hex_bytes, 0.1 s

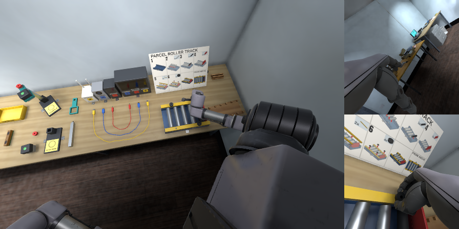R 151 846 455, -1 100 0, 22 1 98, 21, tips 15 27 124, 22 62 125, 5 64 126, -12 42 56, -28 40 51. L -487 627 -348, 4 89 -45, 36 41 84, 96, tips 15 12 123, 26 -105 124, 5 -106 125, -16 -106 122, -40 -102 103. Base. Head -60 68. Camera 924, 0 93 38, 100 0 0

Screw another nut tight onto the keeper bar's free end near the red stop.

8058028007FC808AA7EE98008008008008008008008008007FE8127F77FC8117F6800800800800800800000800800800800800800800800800800800800800800800800800800800800
